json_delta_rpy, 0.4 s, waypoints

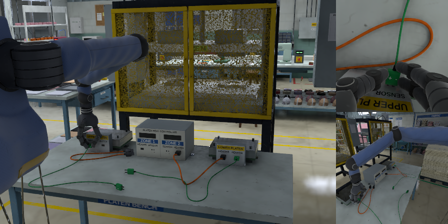R 825 65 59, 9 3 -100, -12 99 2, 14, tips 0 -18 177, 15 16 180, -15 22 177. Base. Camera -834 -930 700, 92 30 -24, 31 -95 -3

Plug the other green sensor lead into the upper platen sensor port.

{"arm": {"position": {"x": 11.2, "y": 0.2, "z": -0.4}, "rotation": {"roll": 0.1, "pitch": -0.7, "yaw": -0.1}, "grip": 0.00, "thumb": {"thumb_x": 0.0, "thumb_y": 18.6, "thumb_z": -7.4}, "index": {"index_x": 0.0, "index_y": -12.8, "index_z": -4.2}, "middle": {"middle_x": 0.0, "middle_y": -17.3, "middle_z": -6.3}}, "base": {"forward": 0.2, "left": 0.0, "turn_left": 0.0}}
